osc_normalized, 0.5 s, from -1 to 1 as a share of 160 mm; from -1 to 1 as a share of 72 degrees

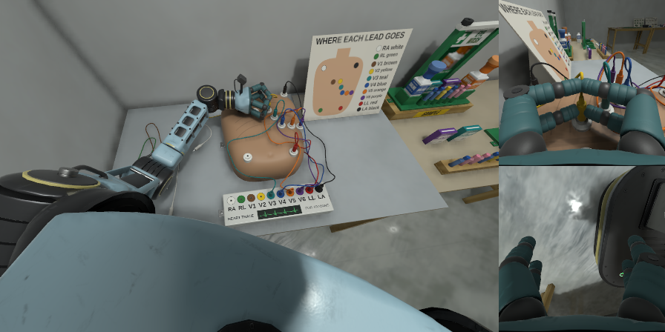R -52 -290 429, -5 0 -100, -5 100 0, 112, tips 19 -66 131, 19 66 131, -19 66 131, -19 -66 131. L 585 102 942, 38 -92 -8, -92 -38 -3, 0, tips 19 4 108, 19 -6 107, -19 -10 108, -19 10 107. Base. Head 20 62. Camera 109 21 1359, 44 16 -88, 33 -94 0

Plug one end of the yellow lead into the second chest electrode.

[0.000, 0.000, 0.000, 0.000, 0.000, 0.000, -1.00, 0.000, 0.000, 0.000, 0.000, 0.000, 0.000, 0.000, 0.000, 0.000, 0.000, 0.000, 0.000, -0.002, 0.015, 0.029, 0.000, 0.000, 0.000, 0.66, 0.000, 0.144, 0.052, 0.000, -0.162, 0.083, 0.000, -0.136, 0.076, 0.000, 0.135, 0.077, 0.000, 0.000, 0.000, 0.000, 0.000]
